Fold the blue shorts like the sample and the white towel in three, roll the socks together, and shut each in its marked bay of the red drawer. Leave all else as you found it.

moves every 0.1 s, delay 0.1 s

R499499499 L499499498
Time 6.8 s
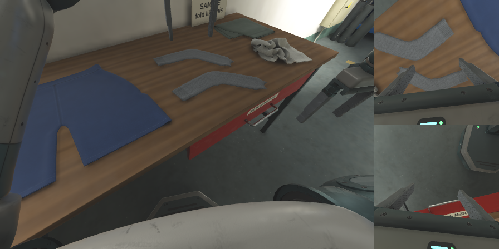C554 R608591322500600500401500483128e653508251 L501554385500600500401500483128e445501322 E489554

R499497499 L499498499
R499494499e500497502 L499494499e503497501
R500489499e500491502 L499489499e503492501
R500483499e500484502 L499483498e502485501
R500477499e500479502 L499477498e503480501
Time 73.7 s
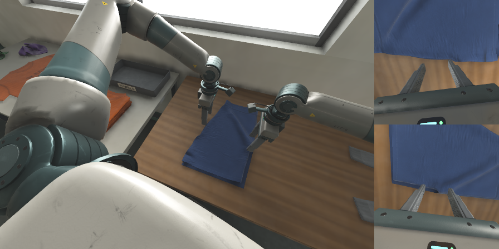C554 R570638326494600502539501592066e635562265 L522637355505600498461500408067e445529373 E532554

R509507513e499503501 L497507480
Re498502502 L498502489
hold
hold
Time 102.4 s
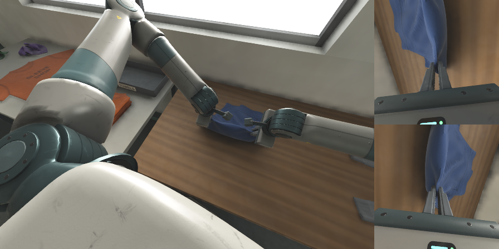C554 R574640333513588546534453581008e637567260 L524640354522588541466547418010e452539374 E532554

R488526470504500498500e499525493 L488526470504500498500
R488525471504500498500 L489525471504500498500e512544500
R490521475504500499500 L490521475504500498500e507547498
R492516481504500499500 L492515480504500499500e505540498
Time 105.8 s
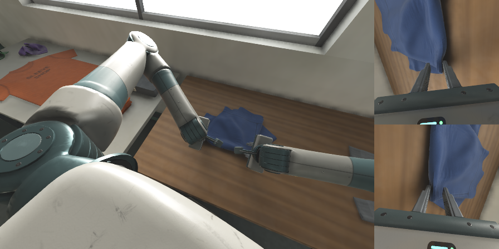C554 R569649322515585550532448579049e636576258 L519649343525586545467551421050e455557374 E532554

R499464496484501507500e502475505 L499464496485500506500e481449502
R504463505484500507500e505457507 L505463506484500506500
R511468516485500507500e504461506 L511469518485500505500
R517474528489500506500e503462506 L517475530487500504500
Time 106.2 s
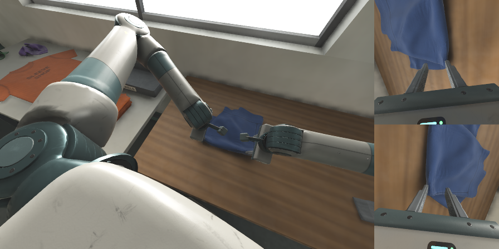C554 R569638322509593535536464586049e638564260 L520638343519593532464536414050e449542375 E532554

R519479533491500505500 L520479537490500503500
R521483536493500504500 L521482539492500502500
R522485536493500503500 L522484540493500502500
R522487537494500503500 L521486540493500502500
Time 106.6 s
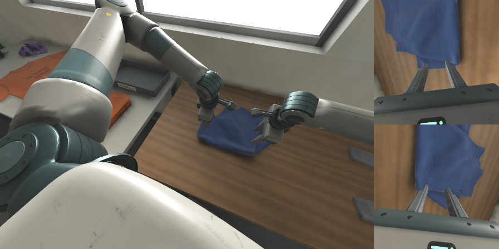C554 R576631333503597524538476590049e637557262 L526631355515597520463524410050e445534374 E532554

R522487537494500503500 L521488541493500502500e508493499
R521489538494500503500 L521490541493500502500
R520492539493500503500 L521492542493500502500
R519495540494500504500 L520495542493500502500
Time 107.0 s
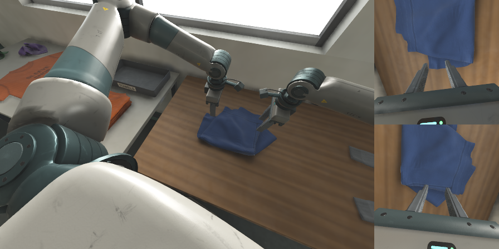C554 R584627347499599515539486591049e634554268 L535627371512599511462514408050e447532373 E532554

R518499542495500504500 L520499543494500501500
R518503542496500503500 L520503542494500500500
R518507542496500503500 L520507542495500500500
R517513541496500503500 L519513541495500500500
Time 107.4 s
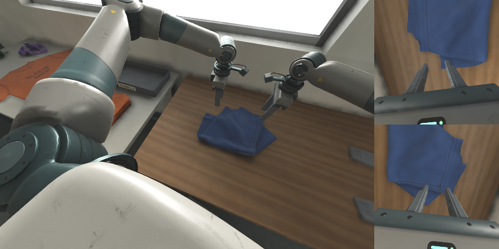C554 R590627360495599509539493592049e626555276 L541628383510599503462507408050e453536374 E532554

R516517539496500503500 L518517538495500500500
R513519532497500503500 L514519531496500500500
R510517523 L510516522497500500500
R505511512 L505510512
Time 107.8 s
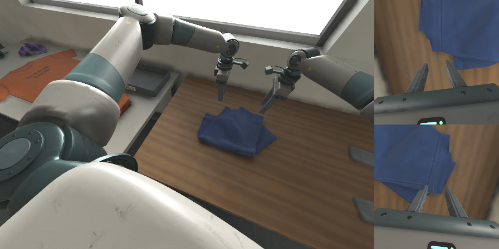C554 R595633372490599504539500592049e615559286 L546633395510599497462501407050e462544373 E532554

R502505504
hold
R500499499500500500500
hold
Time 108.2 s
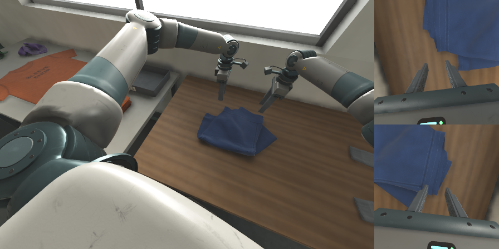C554 R596635375490599504539500592049e613560287 L547635398510599496462500407050e463545373 E532554

hold
hold
hold
R500499498
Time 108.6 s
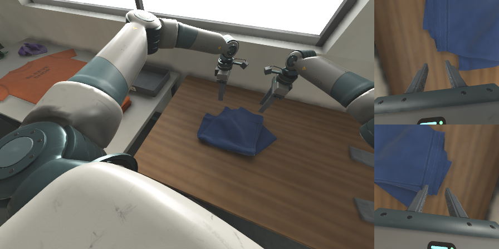C554 R596635375490599504539500592049e613560287 L547635398510599496462500407050e463545373 E532554

hold
R501499498
L501498499
hold
L501498498
hold
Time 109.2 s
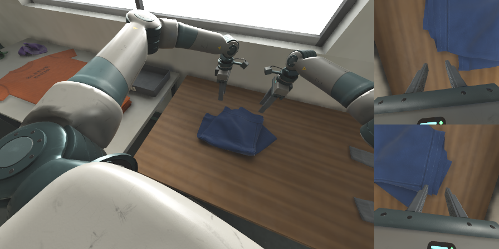C554 R596635375490599504539500592049e613560287 L548635398510599496462500407050e463545373 E532554

hold
R501498499 L503502495501500501494
R503498499 L507505492501500502500e516502498
R506497500 L513510486502501504500e524503496
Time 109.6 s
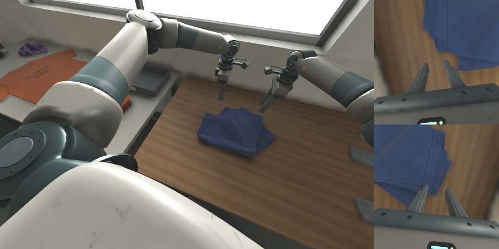C554 R597635375490599504539500592049e613560287 L549637396509600497462500407044e464545373 E532554

R510497500501499499500 L516515483502501505500e532506495
R514496499 L516520482502501506500e533508493
R517495498 L514524484503500506500e534512493
R521494497 L509528488502500505500
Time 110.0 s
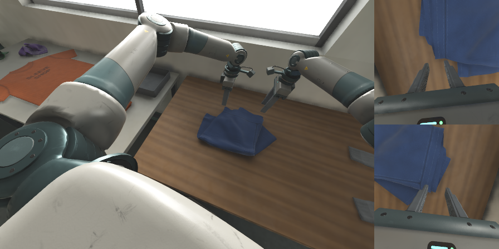C554 R600634375491599504538500592049e613559287 L553642392503600499461500408044e473546371 E532554

R523494495 L506530492
R522495494 L502528495
R518496494 L500523497
R511497495 L500513498
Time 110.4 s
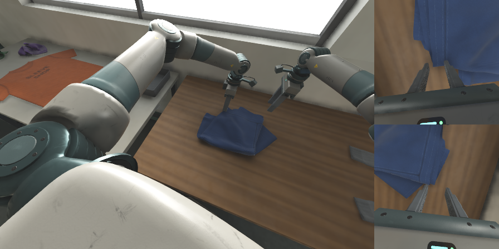C554 R608633374491599504538499592049e616558285 L555652390500600500461500408044e478551370 E532554

hold
hold
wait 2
L500500499
L500501499
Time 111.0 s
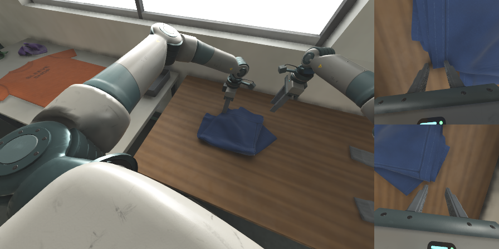C554 R609632373491599504538499592049e616558285 L555653390500600500461500408044e478553370 E532554

L500502499
L499503499
L499503499
L499503499
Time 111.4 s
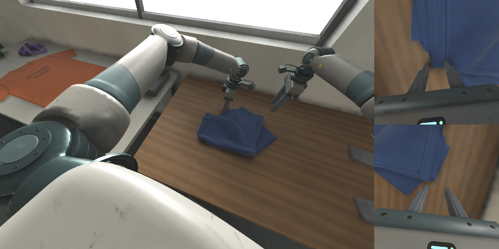C554 R609632373491599504538499592049e616558285 L555655390500600500461500408044e478553370 E532554

L500503499
L500503499
L500503499
L500503499
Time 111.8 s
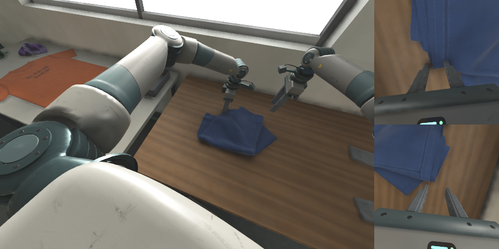C554 R609632373491599504538499592049e616558285 L555656390500600500461500408044e479554370 E532554

hold
L499502499
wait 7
L500502499501500500460
L500502499501500500460
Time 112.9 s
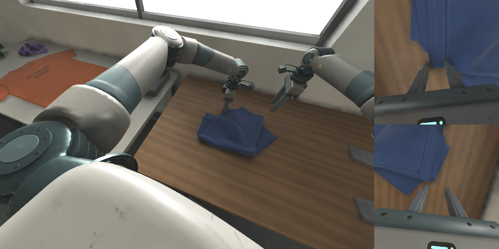C554 R609632373491599504538499592049e616558285 L555656390500600499461500408018e479554370 E532554

L500502499501500500467
hold
hold
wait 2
L499503499
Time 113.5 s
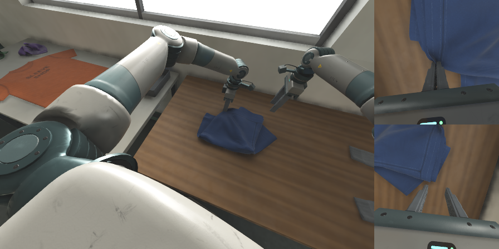C554 R609632373491599504538499592049e616558285 L555656390500600500461500408003e479554370 E532554

hold
L499502499
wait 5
L499503499
hold
hold
hold
R499500501500499500494 L499498499501499498500
R497500503500498500500 L499491498502499496500
R493501506500497500500 L500482496503499492500
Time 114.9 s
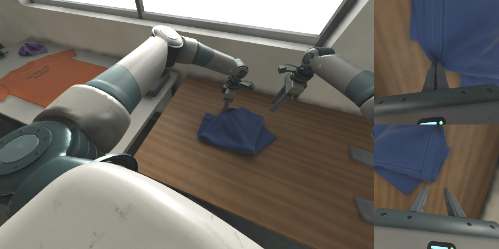C554 R609633374491599504537500593043e615558285 L555655390502600501462502408003e477554370 E532554

R490500507500496500500 L500474494503499489500
R487501509501495500500 L499469491503499487500
R485502510501495500500 L498468488504499487500
R482503511501494500500 L498469485504499487500
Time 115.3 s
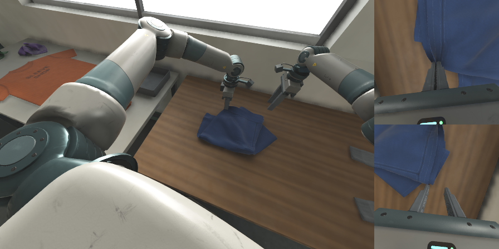C554 R605633377490599504532499595043e611559289 L555646388515599505463510408003e466548373 E532554

R481504510501494501500 L498472482504498487500
R480504510501494501500 L499474479503498487500
R479504510501495501500 L499477476503498488500e474488501
R479503509501495501500 L500479473503498489500e477492501
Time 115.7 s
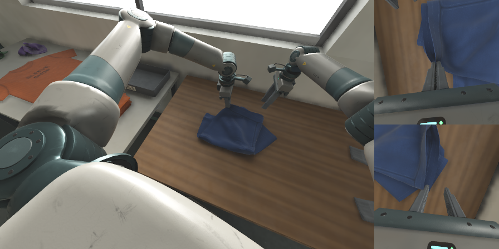C554 R598635382489599504525499597043e605559293 L555636380531594510468521407003e455542374 E532554

R479504509502495501500 L500481472503498490500e482493500
R480503508502495501500 L500482471502498490500
R480505507502496501500 L500484471502499491500
R483503506501497501500 L500486475502499492500
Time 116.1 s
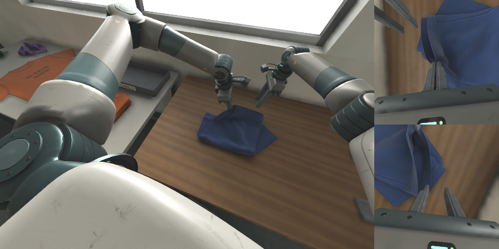C554 R592636385487599505520498598043e599561296 L555630371541590514473526407003e448540374 E532554

R486502505 L500489479502499494500
R491502502500498500500 L500493487
hold
L501498497
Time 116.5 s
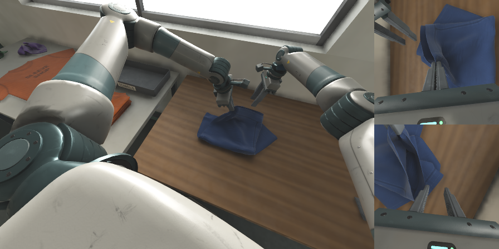C554 R589637387487599505518498598043e595561298 L555628368545588515475529408003e446541374 E532554

R501499497
hold
hold
hold
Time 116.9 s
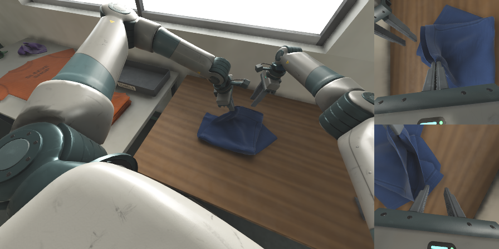C554 R589637387487599505518498598043e595561298 L555628367545588515475529408003e446541374 E532554

hold
R500498497 L500500499
hold
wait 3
R497500498500503500488
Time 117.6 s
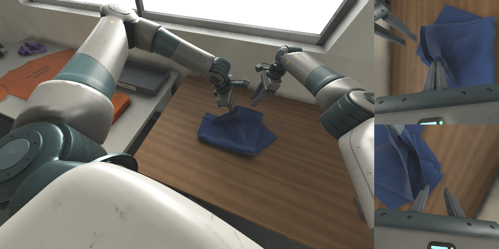C554 R589637387487599505518498598043e595561298 L555629368545588515475529408003e446541374 E532554

R495502499500507500500
R492505501500512500500
R490507502500516500500
R489508503499518499500
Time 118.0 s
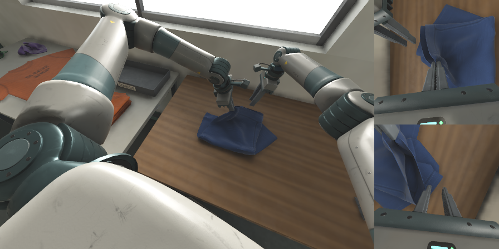C554 R587638388488599506529498596031e594562298 L555629368545588515475529408003e446541374 E532554

R490508503499519499500
R491508503499519499500
R492509502499519499500
R494509501499519499500
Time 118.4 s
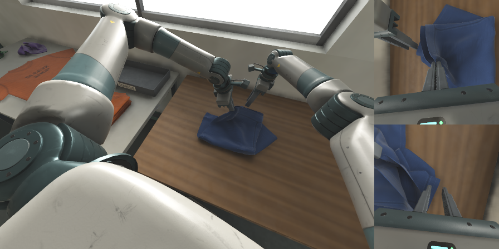C554 R584642389490599507549499587031e591564300 L555629368545588515475529408003e446541374 E532554

R495511500499518499500
R496517499500513500500
R495523499500507500500
R497523498
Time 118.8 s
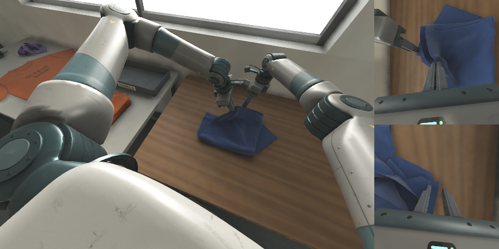C554 R582647390492599507563500578031e588567300 L555629368545588515475529408003e446541374 E532554

R498518498
R499511498
hold
hold
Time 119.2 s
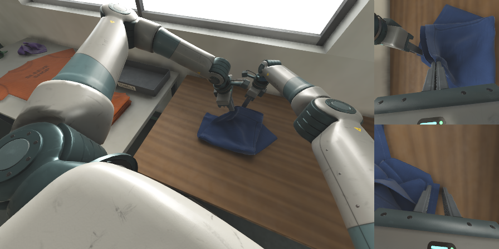C554 R582653390492599507563500577032e584569301 L555629368545588515475529408003e446541374 E532554

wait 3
R500500497
hold
R499501497
hold
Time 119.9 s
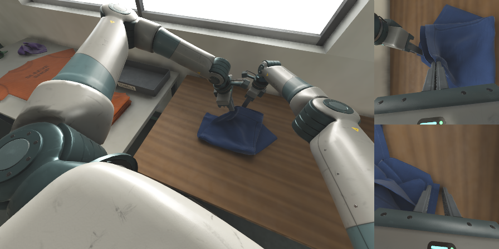C554 R582653391492599507563500578032e583570302 L555629368545588515475529408003e446541374 E532554

hold
R500500497
R500501497
hold
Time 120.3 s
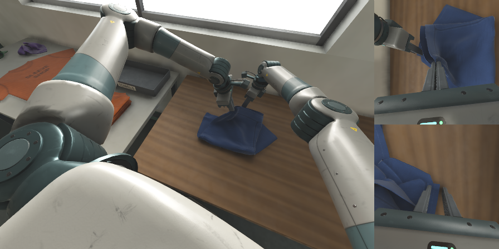C554 R582653391492599507563500578032e583570302 L555629368545588515475529408003e446541374 E532554

R499501497
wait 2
R500501497
R500502497
hold
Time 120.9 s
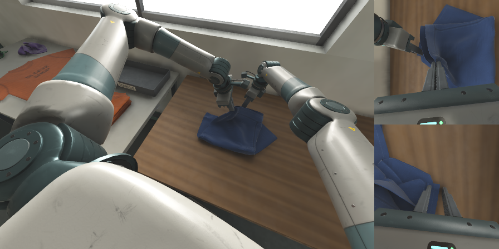C554 R582654391492599507563500578032e582570302 L555629368545588515475529408003e446541374 E532554

hold
hold
hold
R500501497501500500468
hold
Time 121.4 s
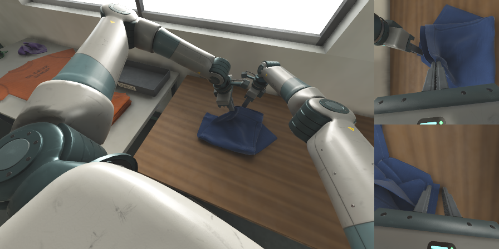C554 R582654391492599507563500578024e582570302 L555629368545588515475529408003e446541374 E532554

hold
R500502496500500500500
hold
hold
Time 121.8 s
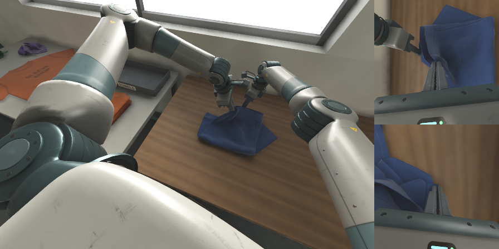C554 R582653391492599507563499578003e583570302 L555629368545588515475529408003e446541374 E532554

hold
R500502496
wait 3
R500501496
hold
R500502496
hold
R500502496
hold
hold
R500495496 L499496499500500501500
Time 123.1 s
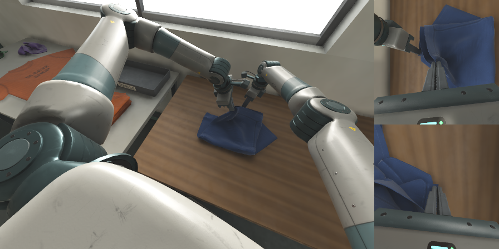C554 R582653391492599507563499578003e582570302 L555629368545588515475529408003e446541374 E532554

R501488495501501500500 L497492500501500502500
R502477495502501500500 L495485501501500503500
R503469494503502500500 L493481501502500504500
R504462493 L492478501502500505500
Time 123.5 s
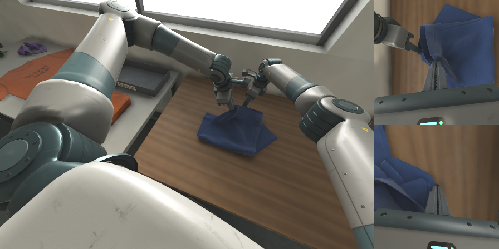C554 R582648390493599509564498577002e590567299 L553625368542589516474529408003e446538374 E532554

R504460493502502500500 L491477502502500505500
R504459493502501500500 L492477502502500505500
R504460493502502499500 L492476502502500504500
R505461493503507500500 L493477502502500504500e501481497
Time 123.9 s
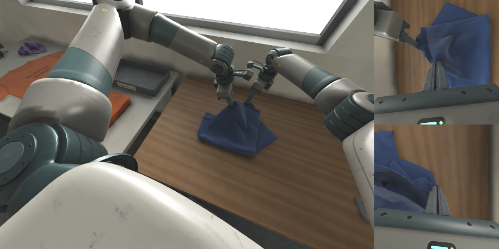C554 R583635389493599511565496576002e599560296 L550618369537591518472529409003e445532373 E532554

R507462493503513500500 L493477502502500504500
R509463492504518501500 L493477502501500504500
R510462492504519501500 L494477502501500504500
R512463491504519501500 L494476503501500504500
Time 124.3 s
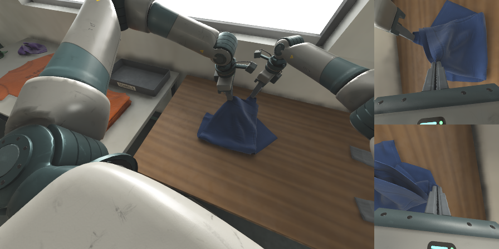C554 R586623387496599517577493563002e607553292 L548611371534592519471530409003e445526372 E532554

R513462491504518501500 L494477503502500504500
R514463490504518501500 L495477503502500503500
R514463489503517500500 L495477502502500503500
R515464489503517500500 L495477502
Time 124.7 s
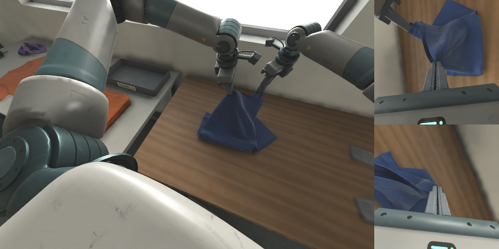C554 R591609384500598522590491543002e614546287 L546602372530593521469530410003e444521371 E532554

R514465489503516500500 L495477502501500503500e500485496
R513470491503513501500 L495480502
R509476492502510501500 L496484501501500502500
R506485494501506500500 L498490500
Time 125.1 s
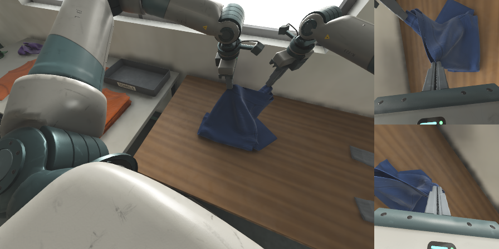C554 R594601381502597525595490530002e619540283 L545597373528594521469530410003e443516370 E532554

hold
hold
hold
hold
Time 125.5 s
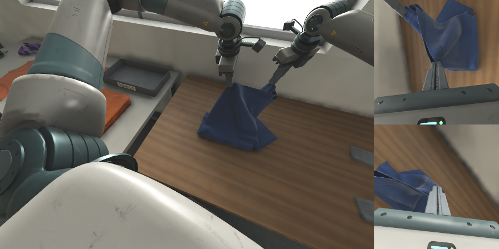C554 R595599381503597525595490528002e619539282 L544596373527594522469530410003e443516369 E532554

hold
R500499499
hold
R500499500
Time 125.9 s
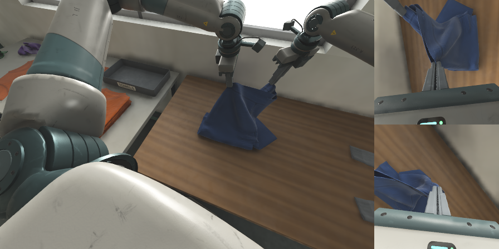C554 R595599381503597525595490528002e619539283 L544596373527594522468530410003e443516369 E532554

hold
hold
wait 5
R502495498501503501500 L499495500501500500500
R504490497501506502500 L499491501
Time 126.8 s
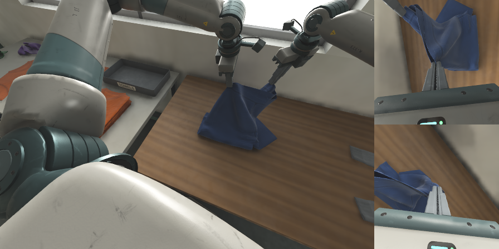C554 R595599381503597525595490528002e619539283 L544596373527594522469530410003e443516369 E532554

R507484496502511503500 L498485502502500501500
R508479495502514503500 L497481502
R510477495502516504500 L497478503502500502500
R510476495502516504500 L497477504502500502500
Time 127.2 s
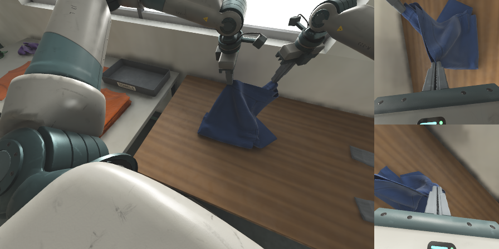C554 R597594380503596526598492516002e621536281 L544591374527594523468531410003e442513368 E532554

R510476496503517504500 L498477505502500502500
R510476496503517504500 L498478505503499501500
R510476495503517504500 L498478504503499501500
R510476495502517504500 L497477504e502488495
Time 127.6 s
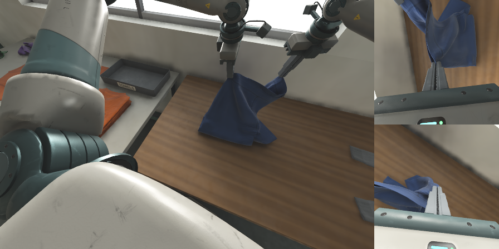C554 R601586379504596529600498494002e622533278 L543583377525593526468533411003e442510367 E532554

R510476495502517504500 L498477504502500502500
R509477495503517504500 L498478505502500502500
R509477495503516504500 L498478504
R510477495503516504500 L498479505502500501500
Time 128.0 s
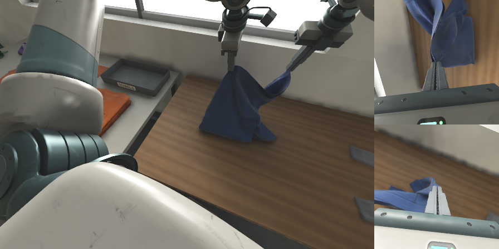C554 R603579378505595530597502477002e624529276 L542577378523593528467534412003e442506365 E532554

R510477495502517504500 L499478505503500501500
R510478495502517504500 L499479505
R509479496503517504500 L499479504503500501500
R509478496503517504500 L500479504502499501500
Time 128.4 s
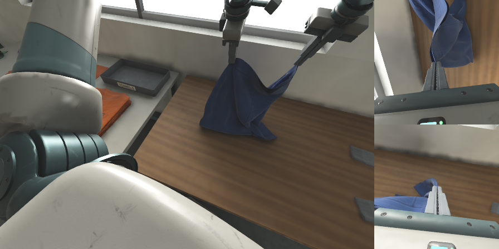C554 R607572377507595532591507459002e624525274 L542571380522593530467536413003e442503364 E532554

R509479495503517504500 L500479504502499502500
R509479495502517504500 L500479504502500502500
R510478494503516505500 L500478505503500501500e506490495
R510476495503516506500 L501477506503500501500e505490495
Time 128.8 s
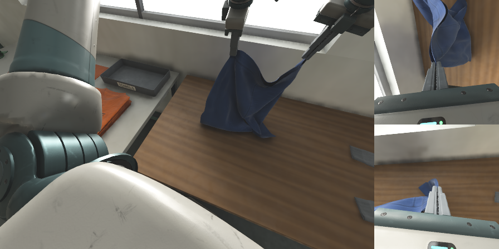C554 R610565376509594533581513443002e625522273 L542564382520593532467537413003e443500363 E532554

R510475494503516507500 L501476506e506490495
R510475494503516507500 L502475506502500501500e507491496
R511476493503516507500 L501475507502500501500e507492496
R510476493503516506500 L502475508503500501500e507492496
